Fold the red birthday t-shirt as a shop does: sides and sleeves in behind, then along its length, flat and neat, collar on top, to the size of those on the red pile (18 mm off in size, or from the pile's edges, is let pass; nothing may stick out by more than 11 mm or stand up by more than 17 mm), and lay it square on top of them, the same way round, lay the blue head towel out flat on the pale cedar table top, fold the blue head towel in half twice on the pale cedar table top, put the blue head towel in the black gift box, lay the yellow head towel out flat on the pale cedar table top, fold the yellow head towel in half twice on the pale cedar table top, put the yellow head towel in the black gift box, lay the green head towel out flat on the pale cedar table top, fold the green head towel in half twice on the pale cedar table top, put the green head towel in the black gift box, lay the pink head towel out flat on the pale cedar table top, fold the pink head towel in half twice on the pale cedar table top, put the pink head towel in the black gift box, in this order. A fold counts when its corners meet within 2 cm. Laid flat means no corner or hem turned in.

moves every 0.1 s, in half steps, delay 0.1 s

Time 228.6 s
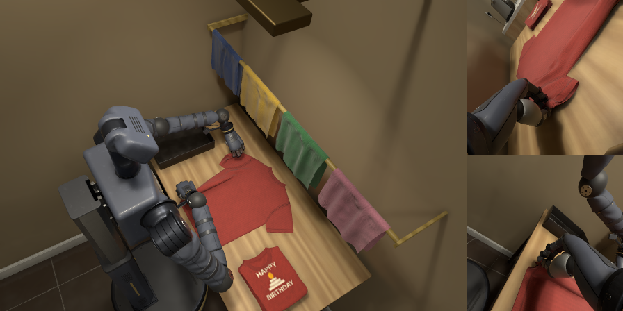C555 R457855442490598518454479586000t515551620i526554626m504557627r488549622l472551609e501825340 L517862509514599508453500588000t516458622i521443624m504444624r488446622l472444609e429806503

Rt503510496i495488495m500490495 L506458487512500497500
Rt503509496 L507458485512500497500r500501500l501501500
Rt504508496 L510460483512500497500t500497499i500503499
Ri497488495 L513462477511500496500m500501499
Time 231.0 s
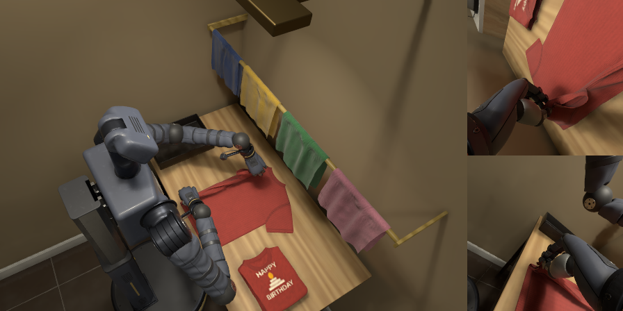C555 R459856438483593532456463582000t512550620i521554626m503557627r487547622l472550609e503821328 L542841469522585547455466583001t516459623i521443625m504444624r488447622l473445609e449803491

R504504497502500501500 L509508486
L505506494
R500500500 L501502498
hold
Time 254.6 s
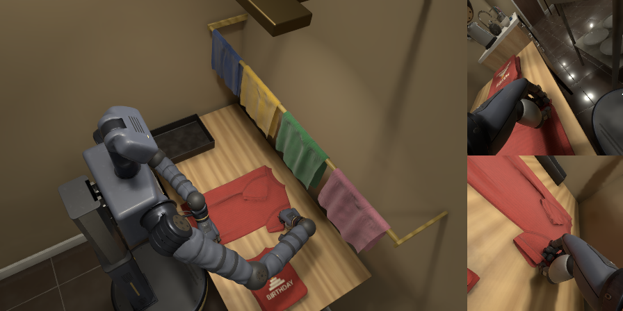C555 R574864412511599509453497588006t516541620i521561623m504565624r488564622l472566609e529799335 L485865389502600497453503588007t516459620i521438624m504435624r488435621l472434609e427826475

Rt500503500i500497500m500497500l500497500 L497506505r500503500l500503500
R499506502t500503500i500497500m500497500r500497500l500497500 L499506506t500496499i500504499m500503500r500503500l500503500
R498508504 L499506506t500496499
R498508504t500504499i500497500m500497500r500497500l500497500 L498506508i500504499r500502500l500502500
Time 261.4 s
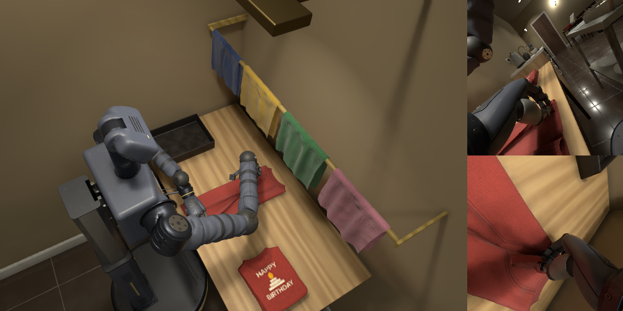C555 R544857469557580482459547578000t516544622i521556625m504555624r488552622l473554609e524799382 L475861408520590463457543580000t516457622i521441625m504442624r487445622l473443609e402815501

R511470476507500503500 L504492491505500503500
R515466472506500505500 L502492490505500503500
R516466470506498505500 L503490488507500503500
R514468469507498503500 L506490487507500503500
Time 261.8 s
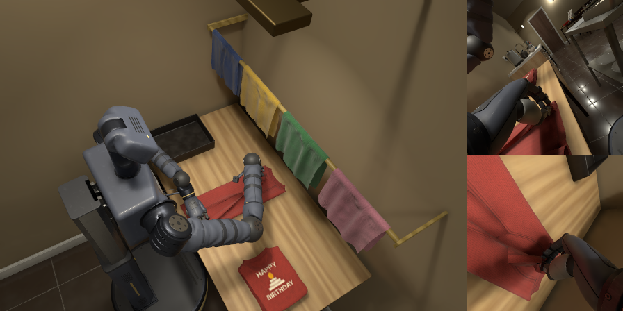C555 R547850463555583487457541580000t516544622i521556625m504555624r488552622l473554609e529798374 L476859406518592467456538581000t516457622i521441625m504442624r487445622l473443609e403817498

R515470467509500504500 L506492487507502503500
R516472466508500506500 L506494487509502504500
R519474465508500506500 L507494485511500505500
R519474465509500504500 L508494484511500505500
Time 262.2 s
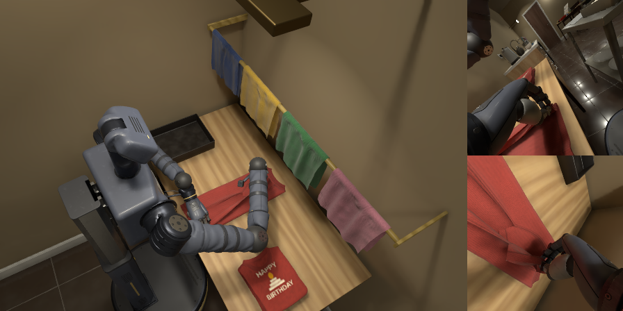C555 R551844456552585493455535582000t516544622i521556625m504555624r488552622l473554609e532797363 L477858403515595473456531584000t516457622i521441625m504442624r487445622l473443609e406819494

R518474462511500505500 L508494484511500505500
R519478460511500505500 L510494483511500505500
R521484459510500507500 L511494481511500505500
R521490459510500507500 L511498481511500505500
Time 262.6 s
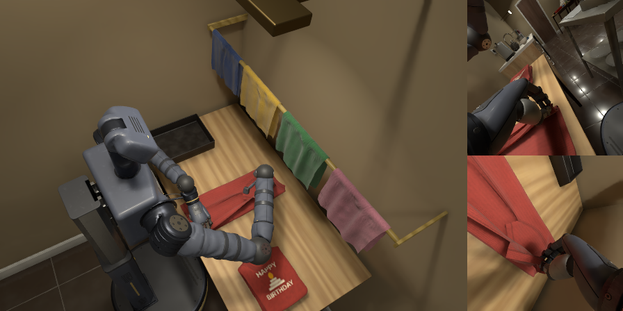C555 R554840449549587499454527585000t516544622i521556625m504555624r488552622l473554609e533796355 L479857400512597479455524586000t516457622i521441625m504442624r487445622l473443609e410821491

R522498453510500507500 L511500476510500507500
R524504449511500505500 L513504473508500506500
R524506449509502504500 L514506471509500504500
R519506458507500503500e497490454 L512506475509500504500
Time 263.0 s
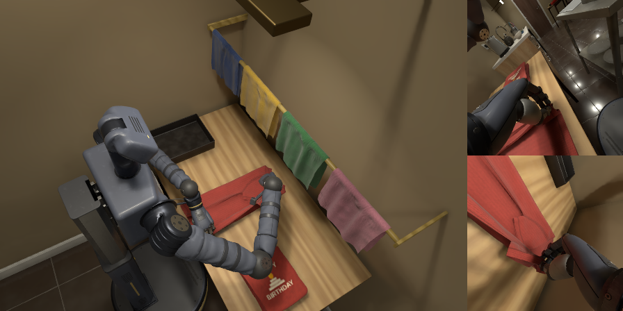C555 R559840440545589505453519586000t516544622i521556625m504555624r488552622l473554609e533796343 L481858395508599486454516587000t516457622i521441625m504442624r487445622l473443609e417824485

R509506480
R498506504496500498500 L498500499496500498500
R485506528491502496500 L492500512492500494500
R476502546487500494500 L489498519488500492500
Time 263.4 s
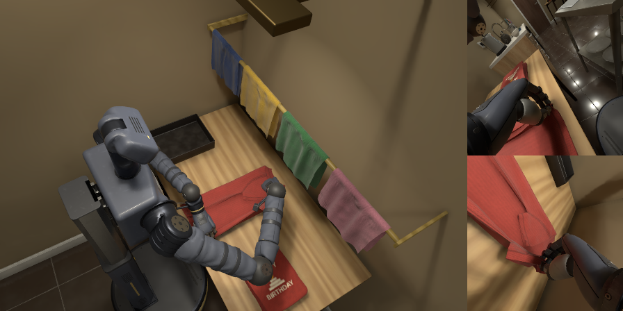C555 R560841437545589506453518587000t515544622i521556625m504555624r488552622l473554609e533794337 L482858393507599487454514587000t516457622i521441625m504442624r487445622l473443609e420825481

R472502551485500493500 L488498521485500493500
R474506547485500493500 L491500520485500493500
R478512543488500492500 L492502518487500494500
R479518541488500492500 L491502514489500495500
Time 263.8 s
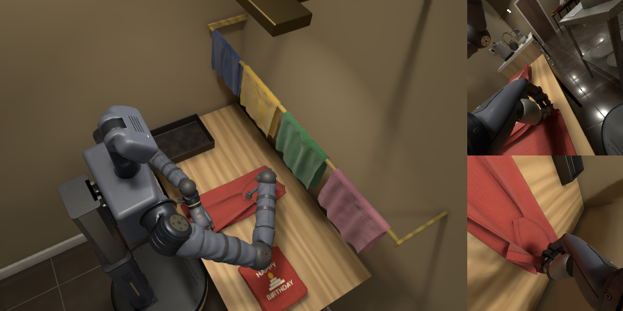C555 R555842447549587497454529584000t516544622i521556625m504555624r488552622l473554609e533795350 L480858397512597478455525586000t516457622i521441625m504442624r487445622l473443609e413823487

R479524536487500494500 L491504514489500495500
R480526537487500494500 L491506514489500495500
R482530534488500492500 L491508514489500495500
R483530532490500493500 L492508512490500493500
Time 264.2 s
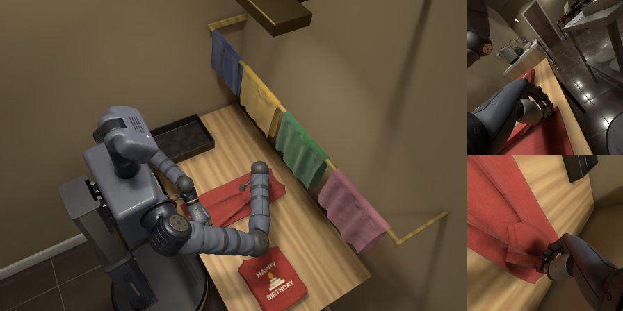C555 R551848454554584489456539581000t516544622i521556625m504555624r488552622l473554609e532797362 L479859400516594470456534583000t516457622i521441625m504442624r487445622l473443609e408821492

R483534527491500496500 L495508511492500494500
R486534526491500496500 L495508511493500497500
R487534523492500494500 L496508509493500497500
R490528517494500495500 L497508507495500497500
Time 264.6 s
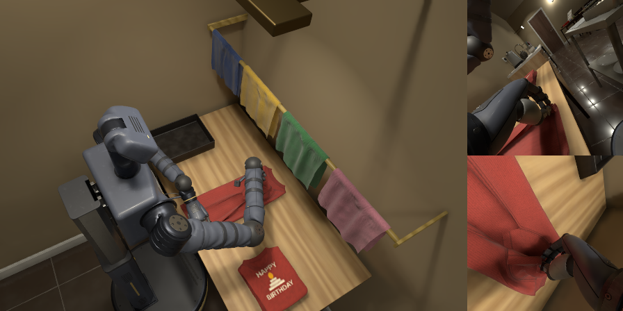C555 R547856461557580482458547578000t516544622i521556625m504555624r488552622l473554609e528799374 L478861402520591464457541581000t516456622i521441625m504442624r487445622l473443609e405818496

R492522512495500497500 L496506505496500498500
R494516508 L498504504496500498500
hold
hold
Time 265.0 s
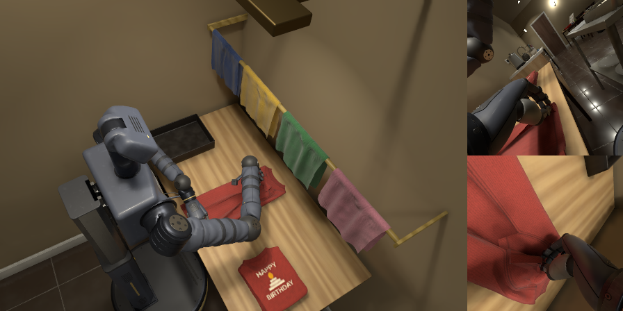C555 R546859462558579480459550576000t516544622i521556625m504555624r488552622l473554609e526799377 L477861403521590462458544579000t516456622i521441625m504442624r487445622l473443609e405817498

hold
hold
hold
hold
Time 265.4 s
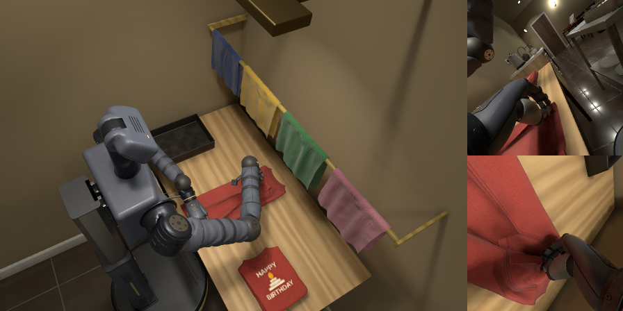C555 R546859462558579480459550577000t516544622i521556625m504555624r488552622l473554609e526800377 L477861403521590462458544579000t516456622i521441625m504442624r487445622l473443609e405817498

R501502503 L497500501502500501500
R500504504501502503500
R498504508503502508500 L496500503503500504500
R498506508506504511500 L498500504506500505500
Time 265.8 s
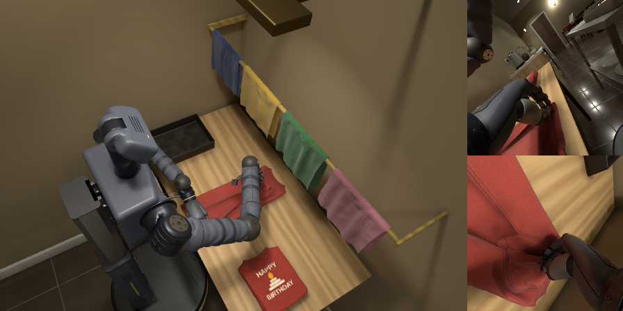C555 R546860463556581480458548577000t516544622i521556625m504555624r488552622l473554609e525800378 L477861403520591463457542580000t516456622i521441625m504442624r487445622l473443609e405817498

R499504506507504512500t501506498i499493498m500499500r500501500l500501500 L498500504511500505500
R498500504509502513500t500497500i500499499m500503501r500506500l499506500 L497498501513500506500
R499498502512502512500t500491502i500503500m500505501r500508500l500506500 L497498501514500509500t500495498i499506498m500502499r500499500l500499500
R500498500514502513500t500489502i500504500m500505501r500508500l500507500 L499498502514500509500t500505501i499500500m500498500r500495500l499495500
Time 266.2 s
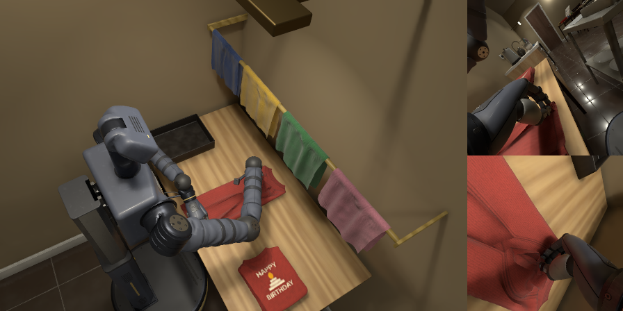C555 R545860465548587485456538581001t515541623i521557625m504557625r488557622l472558609e525801376 L476861404516594471456533583000t516457622i521441625m504442624r487445622l473443609e405818496

R500500500514502513500t500488502i500507501m500505501r500507500l500507500 L499498502515500507500t499512502i500497501m500495501r500492500l500493500
R499498502514502513500t500494500i500504500r500504500 L499498502515500507500t499513502i500495501m500494501l500493500
R499498502512502512500t500495500i500505500m500505500r500505500l500506500 L499498502515500507500t499512502i500493501m500494501r500493500l500493500
R499498502511502514500t500498500i500502500m500503500r500503500l500503500 L499498502515500507500t500506501i500496500r500496500
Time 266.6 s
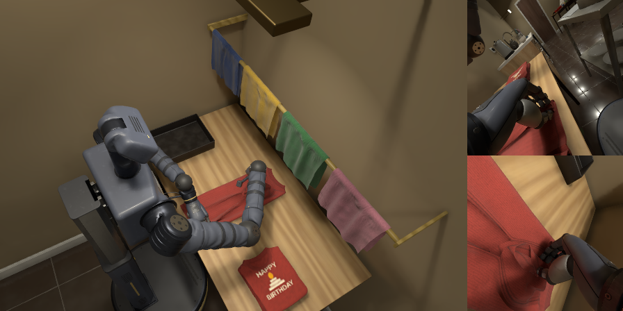C555 R545860465540591492454527585017t515530624i521563625m504562625r488563622l472565609e525802373 L476861405511597480454523586015t515468624i521438625m504437625r487437622l473436609e407819494

R499500502511502514500t500496500i500504500m500505500r500504500l500504500 L499500502514500509500t500504500i500496500m500496500r500496500l500495500
R499500502512502512500m500503500 L498500504514500509500
R496500505514500513500 L497498507515500507500
R495500506513500515500 L496498509516500508500
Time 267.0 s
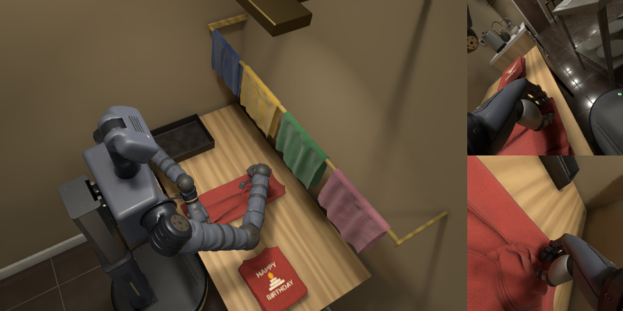C555 R544860466529596501453514587025t515526624i521567625m504567625r488567622l472569609e525804370 L475861406505600491453510588026t515473624i521433626m504433625r487433622l472430609e411820492

R492502507511500514500 L495500511516500508500
R491502509512500512500 L495500511514500509500
R489502510510500511500 L494500513512500508500
R488500512507502508500 L493500515511500505500
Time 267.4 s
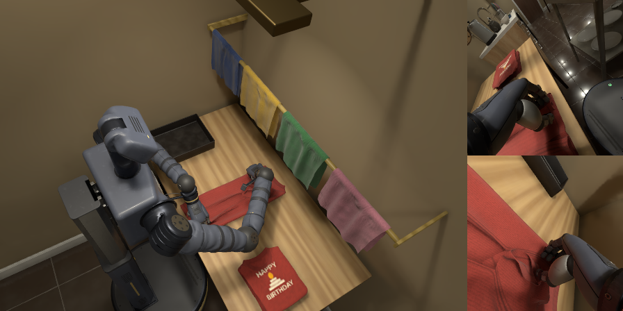C555 R542861468521597508452503588026t515526624i521567625m504567625r488568622l472569609e524806369 L474861409499600501453499588026t515473624i521433626m504432625r487433622l472430609e414820491

R485500513 L492500516507500503500
R484500515504500502500 L492498518505500503500
R482500514 L492498518505500503500
R482500514502500501500 L492498518505500503500
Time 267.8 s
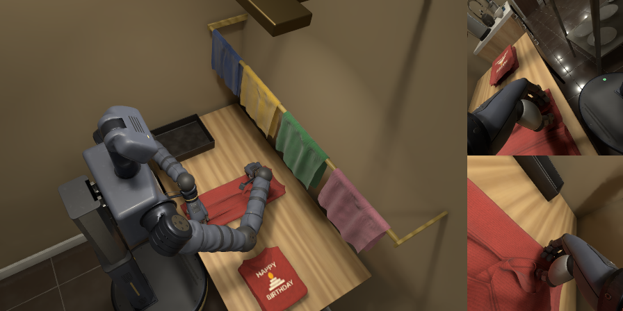C555 R539861471518598511453498588026t515526624i521567625m504567625r488568622l472569609e522807371 L472861413497600507453493588026t515473624i521432626m504432625r487433622l472430609e415819493

R484500515502500501500 L492498518504500502500
R485500513 L492498516504500502500
R489500510502500501500 L494500513
R492500507 L497500507
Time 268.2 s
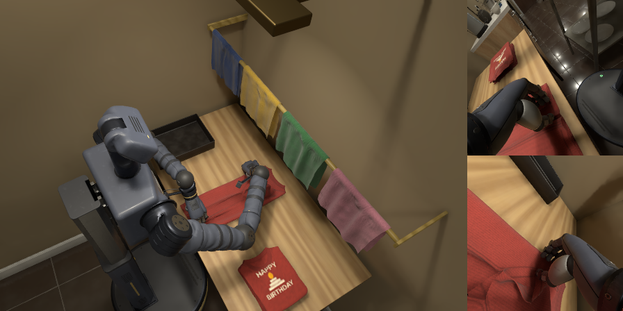C555 R536861474518598512453497588026t515526624i521567625m504567625r488568622l472569609e521808372 L470861416496599509453490588026t515473624i521432626m504432625r487433622l472430609e414818495

R496500503 L498500504
hold
hold
hold
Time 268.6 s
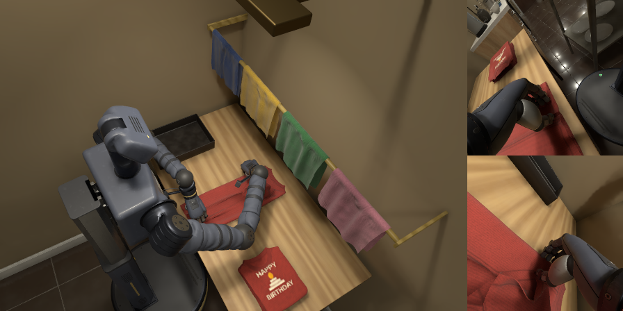C555 R535861475517598513453497588026t515526624i521567625m504567625r488568622l472569609e521808373 L470861417495599509453490588026t515473624i521432626m504432625r487433622l472430609e413817496

hold
hold
hold
hold
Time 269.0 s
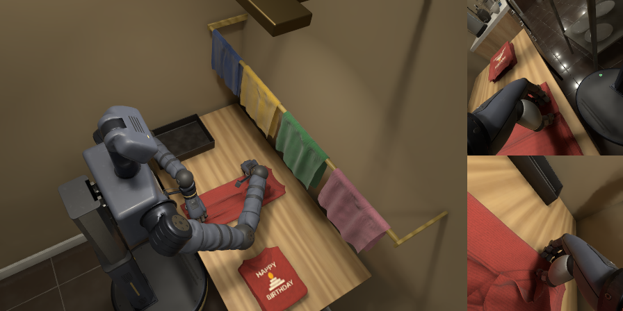C555 R535861475517598513453497588026t515526624i521567625m504567625r488568622l472569609e521808373 L470861417495599509453490588026t515473624i521432626m504432625r487433622l472430609e413817496

hold
hold
hold
R497490501 L499490502500498500500r500499499
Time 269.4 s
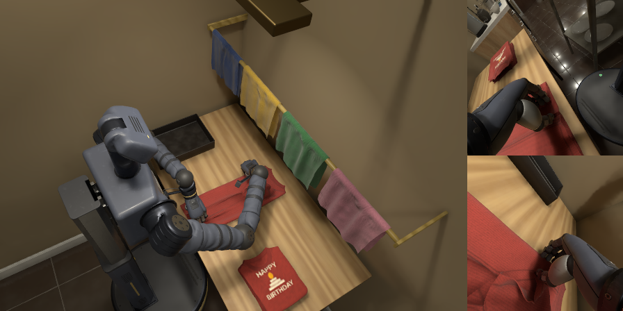C555 R535861475517598513453497588026t515526624i521567625m504567625r488568622l472569609e521808373 L470861417495599509453490588026t515473624i521432626m504432625r487433622l472430609e413817496

R495480502498502499500t500499500i500501500m500501500r500501500l500501500 L497478505498494499500t500501500i500499500
R491466500496504498500 L498468510496492498500r500499500
R487458499496506500500i500501500r500501500l500501500e516486494 L496460514495488497500m500499500r500499500l500499500
R486456491499512502500r500501500 L495460520495484496500
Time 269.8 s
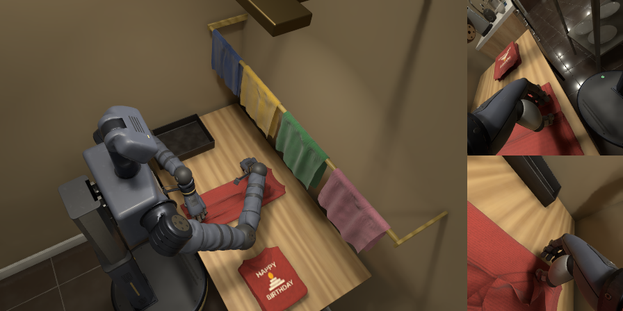C555 R534856475518598511454498589027t515526624i521568625m504568625r488568622l472570609e521807372 L470856418496600507449492586027t515474624i521432626m504432625r487432622l472430609e412817497

R488456483500518504500t500499500i500501500m500501500l500501500 L495464524495480496500t500501500r500499500l500499500
R488458470499522506500 L498468528496478498500
R492460461499524506500r500501500 L503470532498478499500i500499500m500499500l500499500
R493464448501524507500 L503474537498478499500
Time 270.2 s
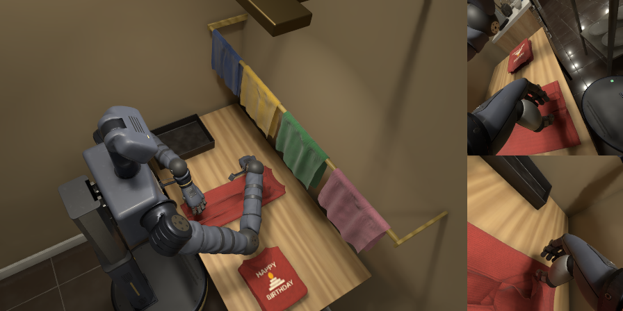C555 R531846469516598508469497595029t515525624i521569625m504569625r487569622l472571609e524806364 L469847425498600503435496576028t514475624i521431626m504431625r487431621l472429609e405814501

R497464441501524507500i500501500l500501500 L504478539498478499500t501501500r500499500
R497468435499524506500 L506480540499478497500
R495472434499524506500t500499500m500501500 L506482538499478497500
R493478435501524507500 L506486538498478499500
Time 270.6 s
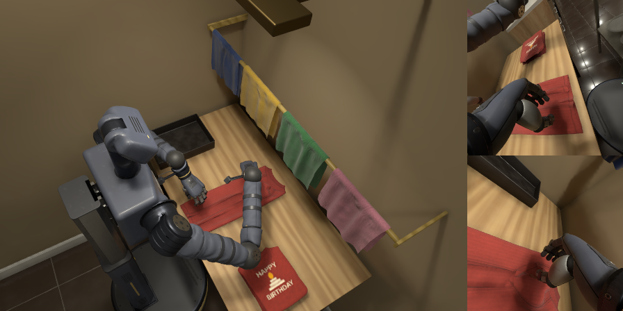C555 R530839457513599506485496599030t515525624i521570625m504569625r487570622l472572609e525807354 L470843432499600502425498566030t515476624i521431626m504431625r487430622l472428609e401811504

R494484438501524507500r500501500 L507490536498478499500t500501500i500499500m500499500l500499500
R491490443499524506500 L507492532498478499500
R489492448499526506500t500499500l500501500 L506494529498478499500
R484496453499526506500 L505496527500478500500
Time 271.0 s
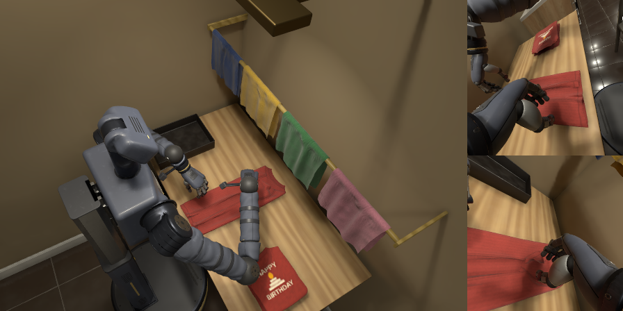C555 R528836443509600505506495600031t515524624i521570625m504570625r487571622l472572609e523809339 L472841440499600500414499551031t515476624i521430626m504430625r487430622l472428609e395808507

R486496454497524505500i500501500m500501500 L505498527501478498500r500499500l500499500
R484498455497524505500 L506498525500480500500
R483498457497524505500 L508498526500480500500t500501500m500499500
R483498457498526504500 L506498525502480501500
